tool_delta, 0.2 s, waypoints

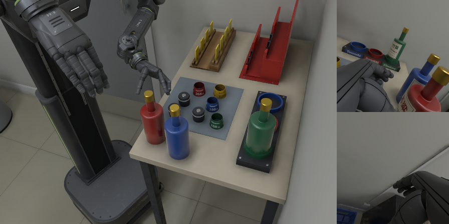R -174 333 424, 0 100 0, 72 0 -70, 81, tips 13 -10 103, 18 89 104, 3 90 105, -11 90 102, -24 88 86. L -113 685 754, -4 42 -91, -100 0 4, 81, tips 13 8 104, 18 -85 106, 3 -87 105, -11 -88 102, -24 -86 87. Base. Camera 823, -6 72 69, 100 9 0

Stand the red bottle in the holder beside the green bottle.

L500501510t500500500i500498500m500500500r500500500l500501500 B500500500
